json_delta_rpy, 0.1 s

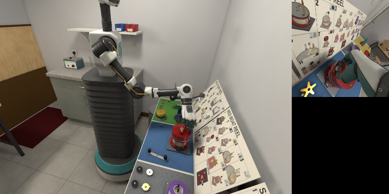R 557 -364 136, -1 0 -100, 18 -98 0, 12, tips 11 28 124, 15 65 126, 7 45 63, -10 43 56, -22 42 51. Base. Camera 334 -1015 712, -6 86 -51, 100 8 2

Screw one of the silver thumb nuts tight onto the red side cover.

{"arm": {"rotation": {"roll": 0.0, "pitch": -0.2, "yaw": 11.0}, "grip": 0.15, "thumb": {"thumb_x": 0.7, "thumb_y": 1.0, "thumb_z": 0.0}, "ring": {"ring_x": 0.0, "ring_y": -0.6, "ring_z": 1.2}, "little": {"little_x": 0.5, "little_y": -1.5, "little_z": 1.7}}}
